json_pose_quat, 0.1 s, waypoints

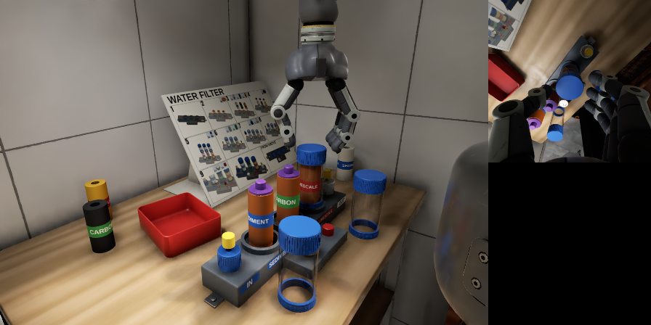R 565 0 916, 0 0 -100, -38 -92 0, 64, tips 0 -45 176, 30 42 178, 0 42 178, -30 43 178. Camera 41 310 1081, 90 -28 -34, -31 -95 -3
{"arm": {"position": [0.565, 0.000, 0.916], "rotation": [0.000, 0.981, -0.196, 0.001], "gripper": 0.064, "thumb": [0.000, -0.045, 0.176], "index": [0.030, 0.042, 0.178], "middle": [0.000, 0.042, 0.178], "ring": [-0.030, 0.043, 0.178]}}

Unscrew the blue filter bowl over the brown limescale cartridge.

{"arm": {"position": [0.565, 0.000, 0.903], "rotation": [-0.001, 0.912, -0.411, 0.000], "gripper": 0.061, "thumb": [0.000, -0.042, 0.176], "index": [0.030, 0.040, 0.178], "middle": [0.000, 0.040, 0.178], "ring": [-0.030, 0.040, 0.178]}}
